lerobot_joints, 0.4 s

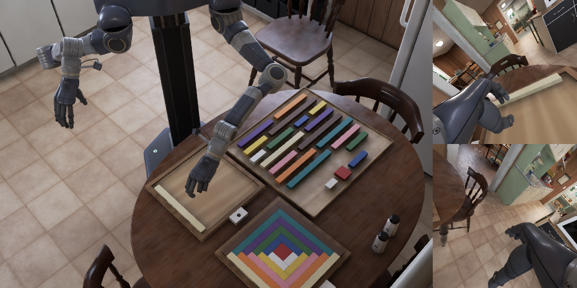R joints 100 75 -55 129 70 -102 43, 332 -400 264, 0 0 -100, 88 -48 0, 96, tips 15 -12 123, 21 106 124, 4 106 125, -13 107 122, -28 104 102. L joints 22 65 -86 67 69 -29 -2, 626 -38 71, 19 -24 -95, -66 69 -31, 32, tips 15 -23 124, 24 -71 125, 6 -71 125, -10 -40 66, -21 -39 59. Torso joints 515. Base. Camera 1575 -97 1434, -64 10 -76, 21 98 -5
{"right_j1.pos": 99.7, "right_j2.pos": 75.3, "right_j3.pos": -55.2, "right_j4.pos": 128.7, "right_j5.pos": 69.8, "right_j6.pos": -101.6, "right_j7.pos": 43.4, "right_grip.pos": 100, "right_thumb_x.pos": 14.9, "right_thumb_y.pos": -12.0, "right_thumb_z.pos": 123.1, "right_index_x.pos": 21.1, "right_index_y.pos": 105.6, "right_index_z.pos": 124.2, "right_middle_x.pos": 3.9, "right_middle_y.pos": 106.3, "right_middle_z.pos": 125.3, "right_ring_x.pos": -12.5, "right_ring_y.pos": 106.7, "right_ring_z.pos": 121.6, "right_little_x.pos": -28.1, "right_little_y.pos": 104.4, "right_little_z.pos": 102.2, "left_j1.pos": 21.6, "left_j2.pos": 65.3, "left_j3.pos": -86.4, "left_j4.pos": 67.0, "left_j5.pos": 68.9, "left_j6.pos": -28.7, "left_j7.pos": -1.9, "left_grip.pos": 34, "left_thumb_x.pos": 14.6, "left_thumb_y.pos": -23.4, "left_thumb_z.pos": 124.2, "left_index_x.pos": 23.6, "left_index_y.pos": -70.5, "left_index_z.pos": 125.1, "left_middle_x.pos": 6.1, "left_middle_y.pos": -70.6, "left_middle_z.pos": 125.3, "left_ring_x.pos": -9.7, "left_ring_y.pos": -40.4, "left_ring_z.pos": 66.1, "left_little_x.pos": -21.3, "left_little_y.pos": -39.2, "left_little_z.pos": 59.4, "t1.pos": 514.8, "forward.pos": 0.0, "left.pos": 0.0, "turn_left.pos": 0.0}

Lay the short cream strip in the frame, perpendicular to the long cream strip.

{"right_j1.pos": 99.6, "right_j2.pos": 75.5, "right_j3.pos": -55.0, "right_j4.pos": 128.6, "right_j5.pos": 69.9, "right_j6.pos": -101.7, "right_j7.pos": 43.4, "right_grip.pos": 100, "right_thumb_x.pos": 14.9, "right_thumb_y.pos": -12.0, "right_thumb_z.pos": 123.1, "right_index_x.pos": 21.1, "right_index_y.pos": 105.6, "right_index_z.pos": 124.3, "right_middle_x.pos": 3.9, "right_middle_y.pos": 106.3, "right_middle_z.pos": 125.3, "right_ring_x.pos": -12.6, "right_ring_y.pos": 106.7, "right_ring_z.pos": 121.6, "right_little_x.pos": -28.1, "right_little_y.pos": 104.3, "right_little_z.pos": 102.2, "left_j1.pos": 36.4, "left_j2.pos": 60.2, "left_j3.pos": -87.1, "left_j4.pos": 85.4, "left_j5.pos": 41.1, "left_j6.pos": -42.1, "left_j7.pos": 29.3, "left_grip.pos": 33, "left_thumb_x.pos": 14.5, "left_thumb_y.pos": -23.5, "left_thumb_z.pos": 124.2, "left_index_x.pos": 23.6, "left_index_y.pos": -70.6, "left_index_z.pos": 125.1, "left_middle_x.pos": 6.1, "left_middle_y.pos": -70.7, "left_middle_z.pos": 125.3, "left_ring_x.pos": -9.8, "left_ring_y.pos": -41.0, "left_ring_z.pos": 65.9, "left_little_x.pos": -21.0, "left_little_y.pos": -39.2, "left_little_z.pos": 59.5, "t1.pos": 513.7, "forward.pos": 0.0, "left.pos": -0.1, "turn_left.pos": 0.0}
